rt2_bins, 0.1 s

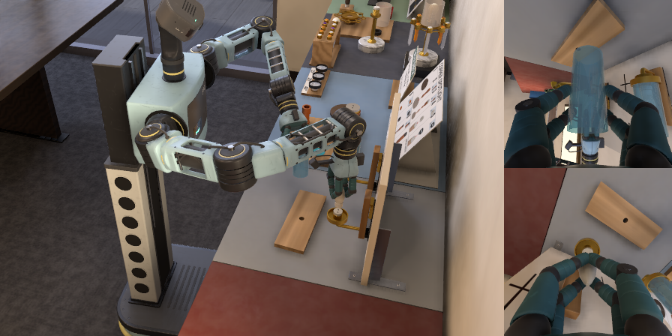R 557 -183 975, 1 0 -100, -37 93 0, 0, tips 19 -4 130, 19 6 131, -19 4 130, -19 -5 130. L 431 22 943, 39 -72 -58, 88 48 0, 42, tips 19 29 130, 19 -29 130, -19 -24 130, -19 24 130. Base. Camera 526 -1338 1950, -14 77 -62, 98 18 0

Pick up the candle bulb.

0 128 128 125 128 128 128 255 128 128 128 128 128 128 128 128 128 128 128 128 128 128 128 128 128 128 193 128 128 128 128 128 128 128 128 128 128 128 128 128 128 128
